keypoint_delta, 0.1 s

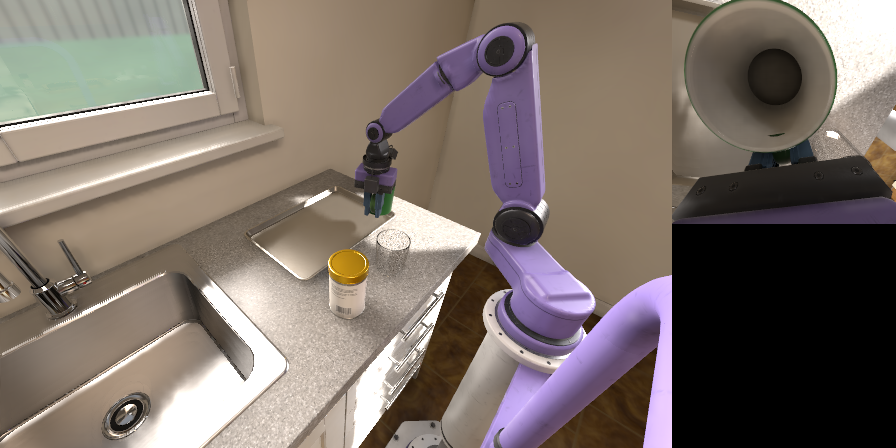R 100 439 653, 1 100 -1, 92 -1 -38, 18. Camera 1441, 0 60 80, 100 0 0

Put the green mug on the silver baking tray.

R457500522517499492485499511
